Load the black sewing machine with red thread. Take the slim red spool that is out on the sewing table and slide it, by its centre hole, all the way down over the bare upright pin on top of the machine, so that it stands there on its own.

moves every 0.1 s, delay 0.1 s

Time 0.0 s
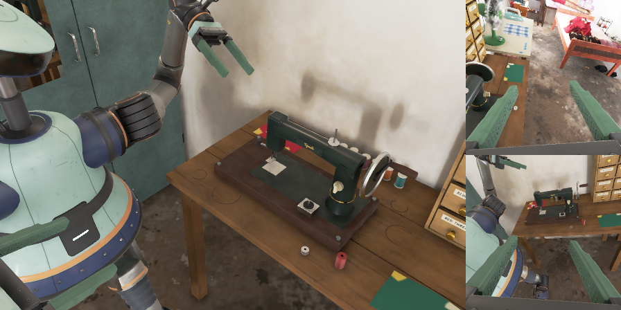C540 R455605329541543580576532444080e383632280 L502606450557544430436470429080e449646509

hold
L504504497501499501500
L511511494502498501500
L519520489504497502500
L525529485505496503500
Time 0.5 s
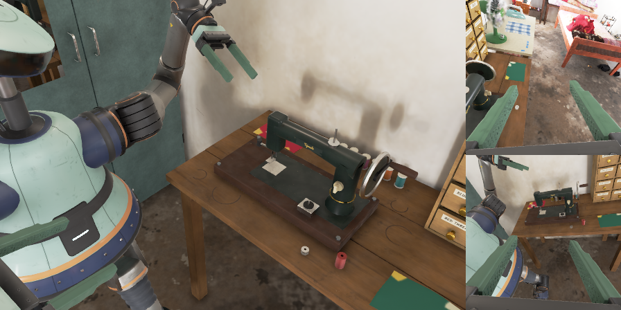C540 R455605329541543580576532444080e383632280 L505610448558546432438471427080e449646509

L529538482507495505500
L530542482507494505500
L529544482507494504500e502495501
L528544483507494504500e506493501
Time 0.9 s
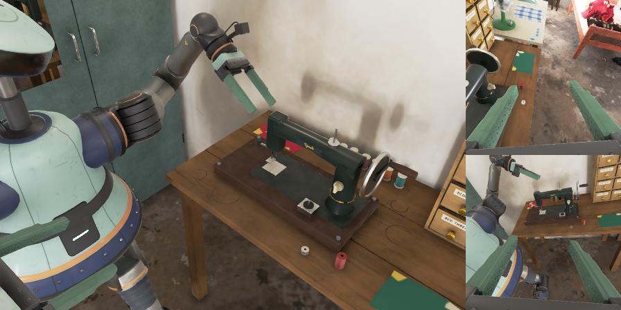C540 R455605329541543580576532444080e383632280 L518626441559556441446473420080e448645509

L528546483507494504500e509488501
L527546483507494504493e513483501
L526547484508494505500e520483501
L526547484508493505485e528482498
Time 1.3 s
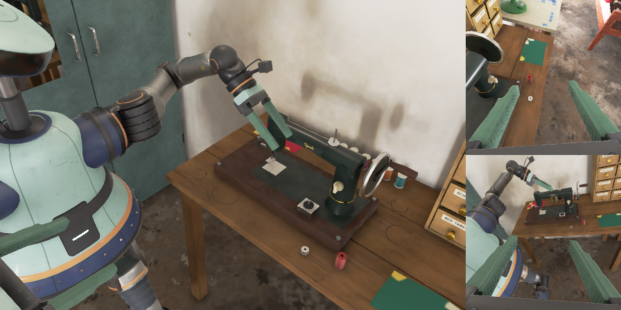C540 R455605329541543580576532444080e383632280 L530645434559565452454478414073e452640510

L525547485507493504500e531482494
L525547485507494504484e535486491
L525547486507494504500e538488488
L525548486507494504484e542491481
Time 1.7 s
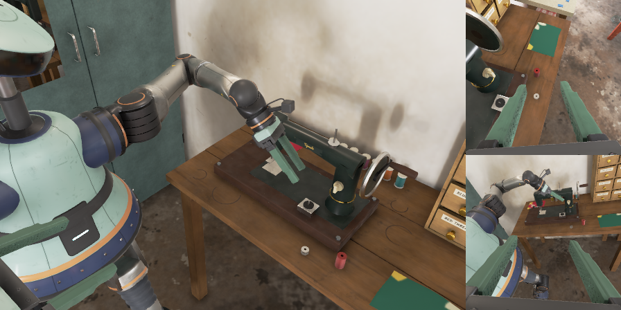C540 R455605329541543580576532444080e383632280 L540665428557574465463484408049e466633508

L524547486507494504500
L523546487507494504500
L523548488507494505500
L524549488507494505500
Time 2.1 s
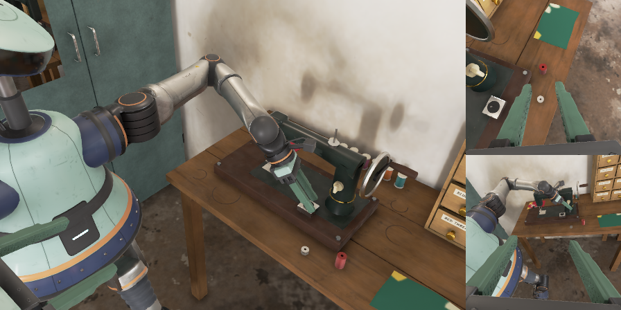C540 R455605329541543580576532444080e383631280 L551686423554581477472492404036e484629500

L523547489507495504500
L522544491506495503500
L518536493504496502500
L514526495
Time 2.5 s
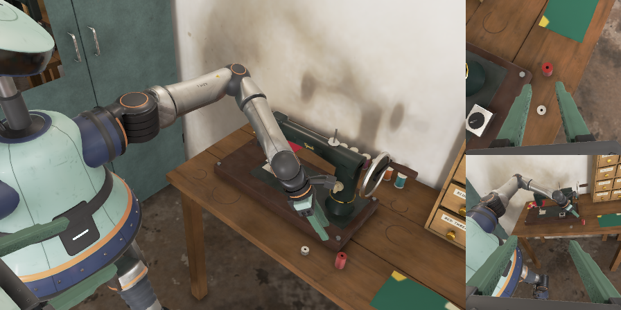C540 R455605329541543580576532444080e383631280 L561705419550586489480499402036e500629486

L508514498
L503505499
hold
hold
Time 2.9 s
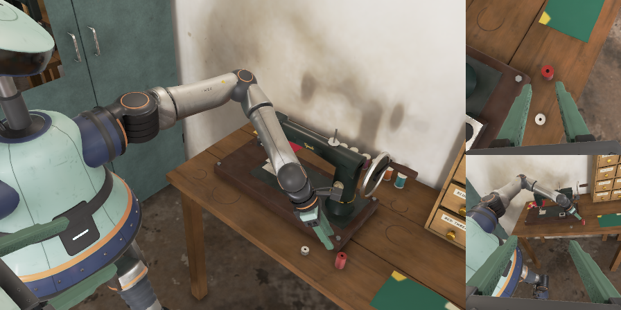C540 R455605329541543580576532444080e383631280 L564711418550586490481500402036e504630481

L500500500500501500510
L504502500500507500500
L508505500500513501500
L509507500500516501500
L508508499500517500500
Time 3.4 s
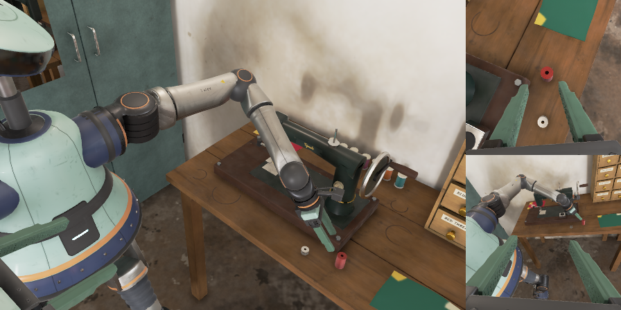C540 R455605329541543580576532444080e383631280 L566712418548586485472500404046e504630482

L507509498500518500500
L507509497500518500500
L506510495500517500500
L505510495501516500500
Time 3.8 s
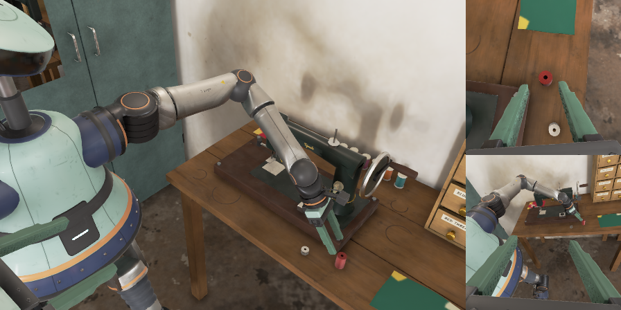C540 R455605329541543580576532444080e383631280 L569715418543586473448499415046e504631482

L505512495501512500500
L505514493500507500500
L507519492500504500500
L508521491
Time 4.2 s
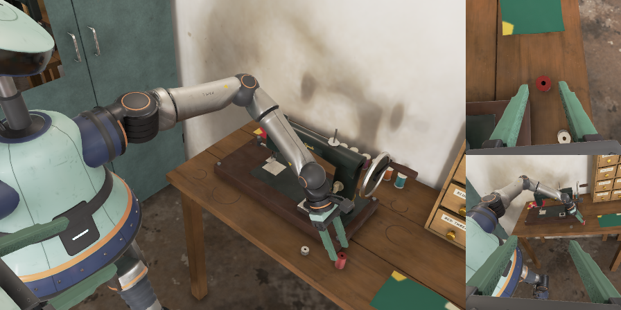C540 R455605329541543580576532444080e383631280 L572720415537587467434500425046e506632478

L507517493
L504512495
L502506497
hold
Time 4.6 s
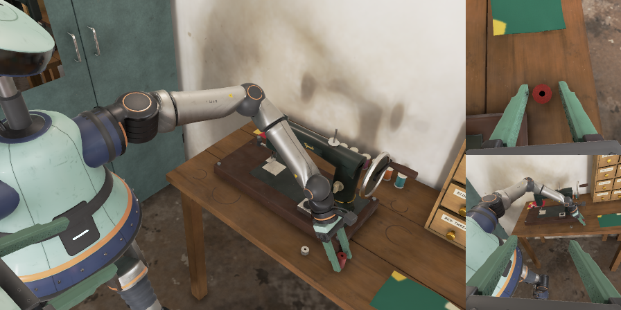C540 R455605329541543580576532444080e383631280 L575727413537587466433500426046e510636472

hold
hold
L500500501500500500460
L500500500500500500460
L500500500500500500460e501498499
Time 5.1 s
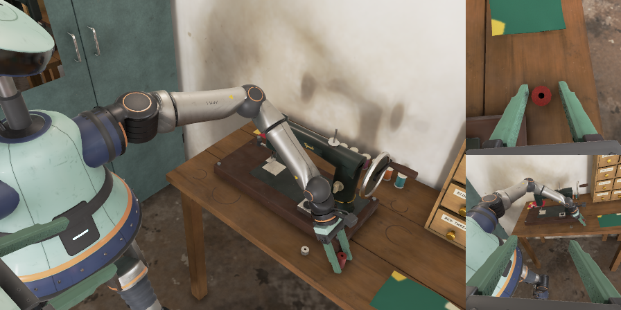C540 R455605329541543580576532444080e383631280 L575728412537587466433500426044e510636471

L500500500500500500465e501498499
Le500498500
hold
L500494500
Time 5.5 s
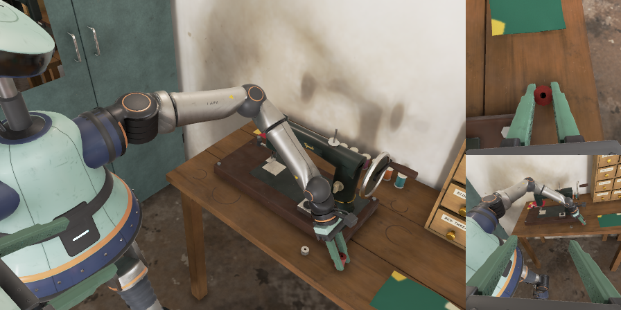C540 R455605329541543580576532444080e383632280 L575728412537587466433500426022e510635471

L500485500
L498471503500499500500
L496458506500496500500
L494450511500493500500
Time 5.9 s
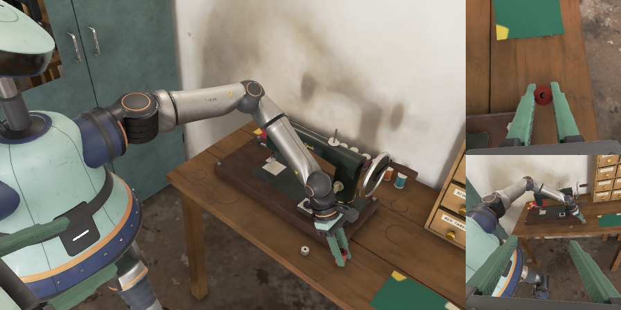C540 R455605329541543580576532444080e383632280 L575722413537587467433500426022e509633474

L492447515500488500500
L490449518500486500500
L489449521500485500500
L488451525500484500500
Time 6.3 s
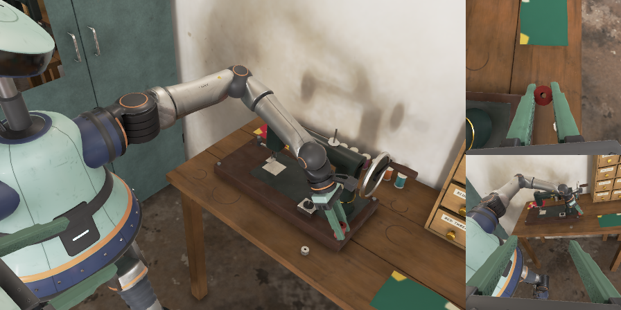C540 R455605329541543580576532444080e383632280 L571700418542586472445500416022e501629486

L487452528500484500500
L488455531500485501500
L489456534500485501500
L490458537500485500500e483505513
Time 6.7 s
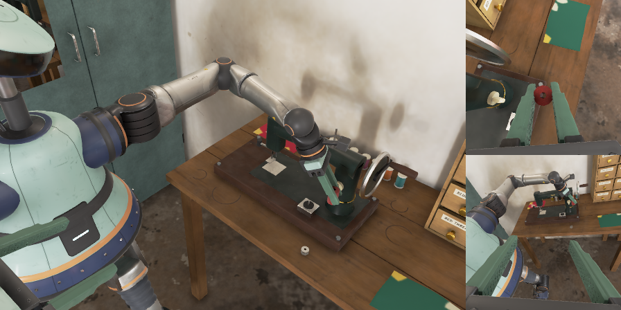C540 R455605329541543581576532444080e383632280 L565679430548586483466500406022e491629495

L492460540500484500500e485508511
L495464543500484501500
L498468545500485501500
L502471547500485500500
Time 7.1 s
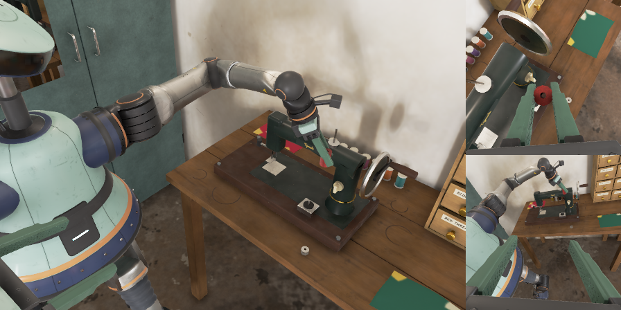C540 R455605329541543580576532444080e383632280 L561664444550586492486499401022e484631500

L506476547500486500500
L508483542501490500500
L508490531501495500500
L506495518
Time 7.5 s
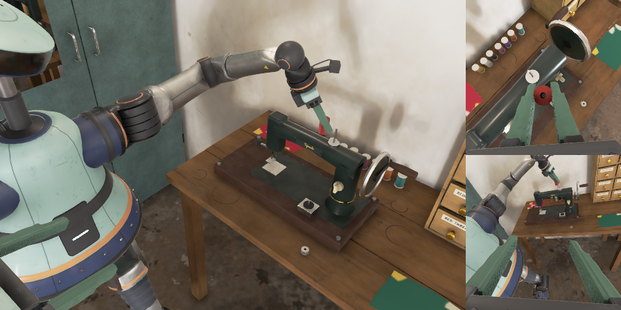C540 R455605329541543580576532444080e383632280 L562652466550586503508499400022e481632502

L503498508
hold
hold
hold
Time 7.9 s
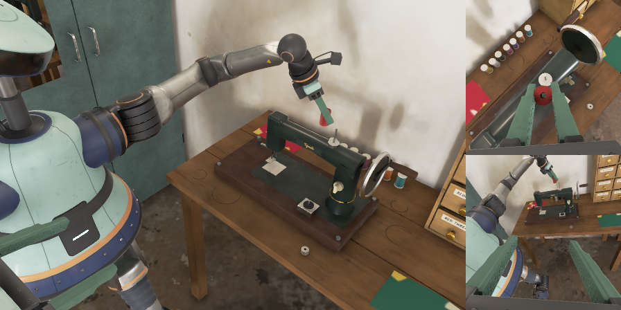C540 R455605329541543580576532444080e383632280 L563650471550586505509500400022e480632502

hold
L506500499
L513501499
L518504500
L518506500499500500500
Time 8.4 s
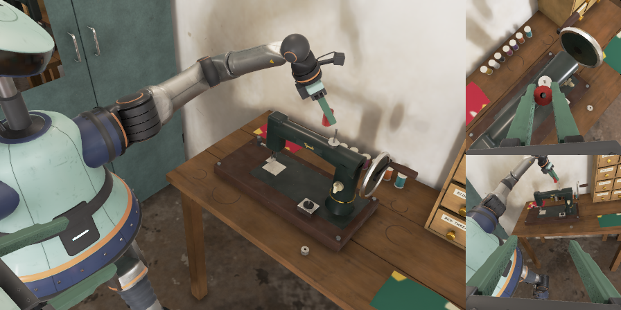C540 R455605329541543580576532444080e383632280 L566650471550586504509500400022e482631501

L514505500
L509504500500500500500
L504503500
L501501500
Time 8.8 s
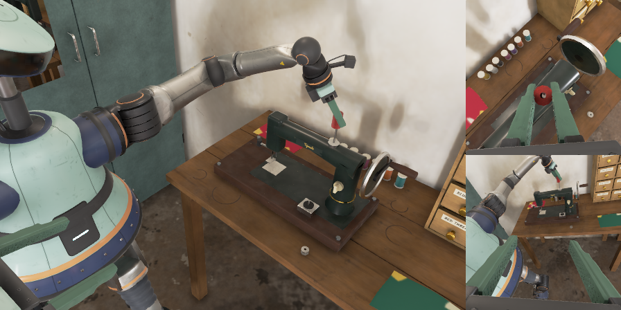C540 R455605329541543580576532444080e383632280 L572653472550587504509499400022e485630499

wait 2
L500500500
L501501500
L501503500
L500505500
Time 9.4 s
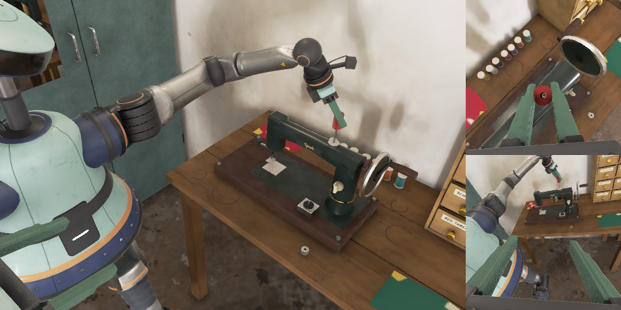C540 R455605329541543580576532444080e383632280 L572653472550587504509499400022e485630499

L500505500
L500505500
L500506500
L500506501
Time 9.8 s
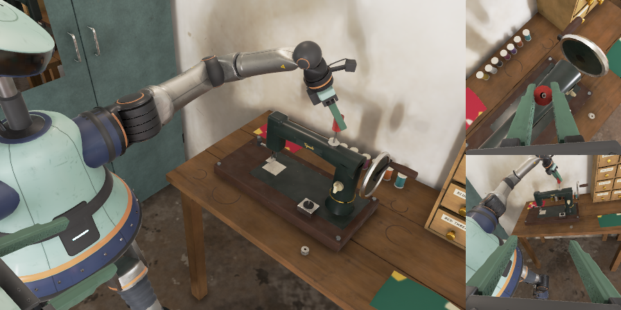C540 R455605329541543580576532444080e383632280 L572655472550587504509499400022e485630500

L500506501e499504500
L499506500
L500506500
L500506500
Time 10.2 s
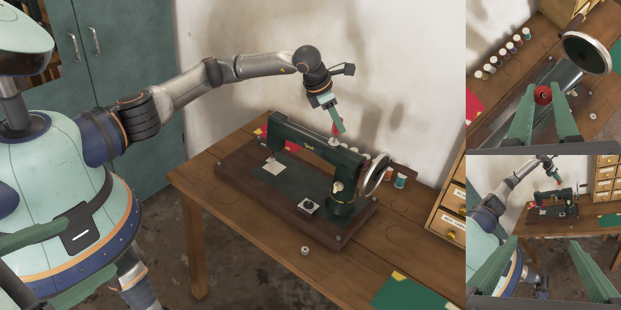C540 R455605329541543580576532444080e383632280 L572658472550587504509499400022e484631500

L500505500
L500505500
L500506500
L500506500
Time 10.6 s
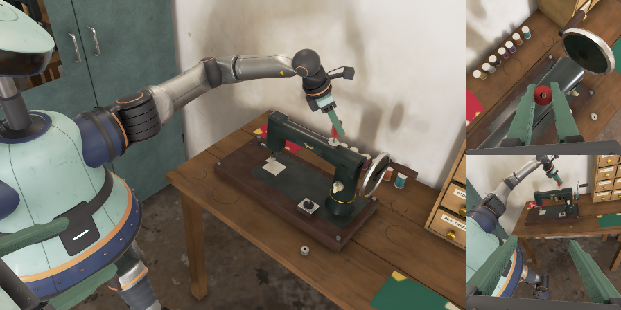C540 R455605329541543580576532444080e383632280 L572660472550587504509499400022e483631501

L500506500
L500506500
L500506500
L500505500
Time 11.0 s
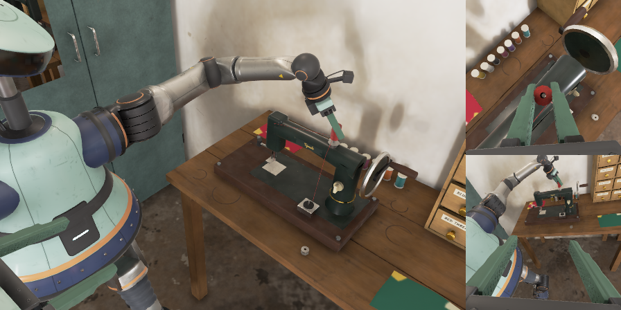C540 R455605329541543580576532444080e383632280 L572663472550587504509499400022e483631501

L500505500
L500506500
L500506500
L500506500
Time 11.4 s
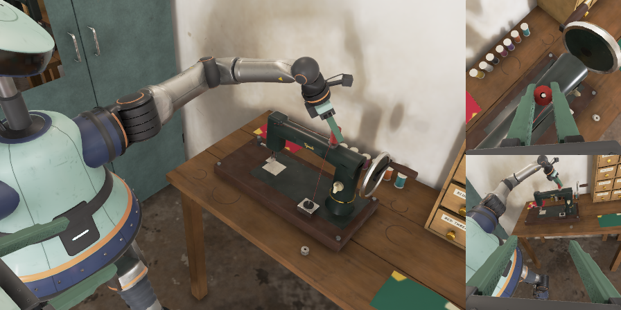C540 R455605329541543580576532444080e383632280 L572665472550587504509499400022e482631501

L500505500
L500505500
L500500500
hold
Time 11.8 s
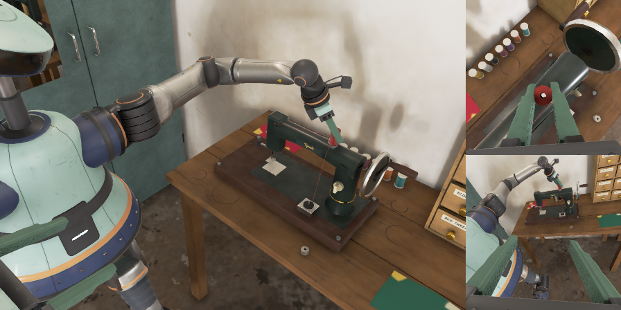C540 R454605329541543580576532444080e383632280 L572666472550586504509499400022e482631502

hold
hold
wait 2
L500500500500500500522
hold
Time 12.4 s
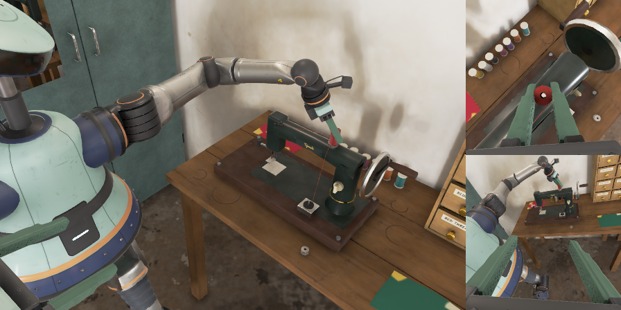C540 R455605329541543580576532444080e383632280 L572666472550587504509499400022e482631501

hold
hold
hold
hold
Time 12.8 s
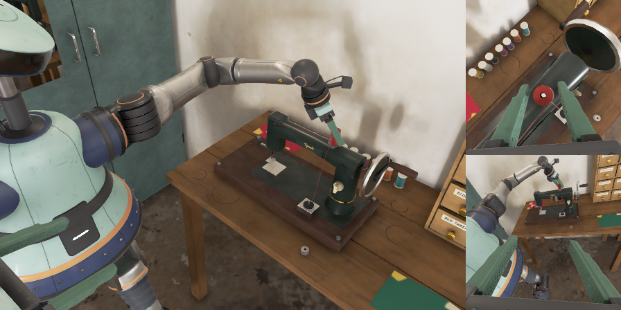C540 R455605329541543580576532444080e383632280 L572666472550587504509499400044e482631501

L499498500500500500536
L495491500
L489481499
L482470499
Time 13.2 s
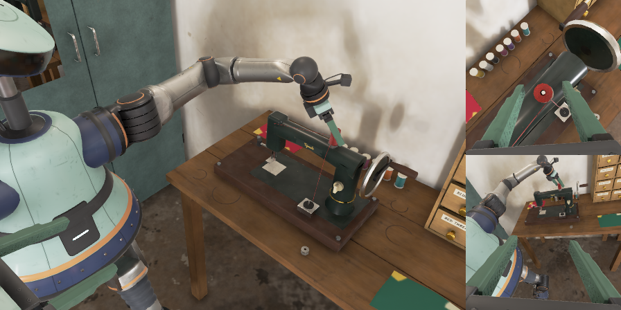C540 R455605329541543580576532444080e383632280 L571664472550587504509499400063e481631502

L478462499
L477460499
L479463499
L483470499
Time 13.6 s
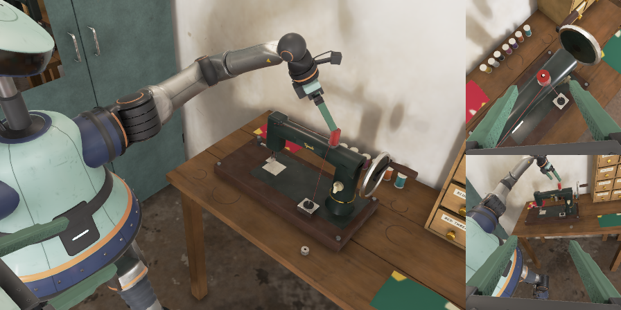C540 R455605329541543580576532444080e383632280 L562648471550586504509499400080e480631502

L488480499
L494490500
hold
hold
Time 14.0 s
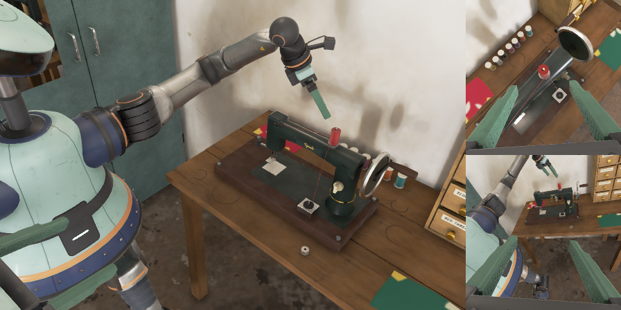C540 R455605329541543580576532444080e383632280 L557640471550587504509500400080e481631502

hold
hold
hold
hold
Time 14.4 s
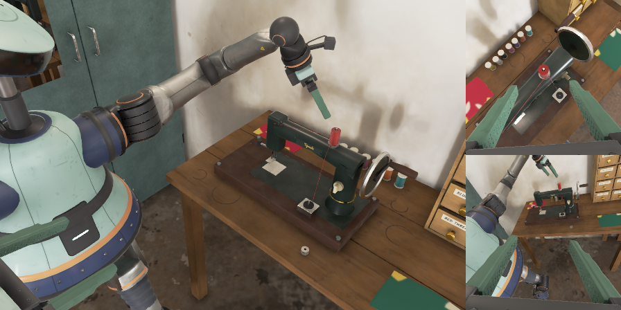C540 R455605329541543580576532444080e383632280 L557640471550587504509500400080e481630502

hold
hold
hold
hold
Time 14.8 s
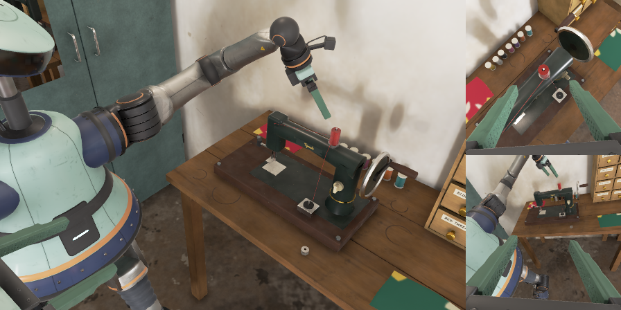C540 R455605329541543580576532444080e383632280 L557641471550587504509500400080e481630502

done
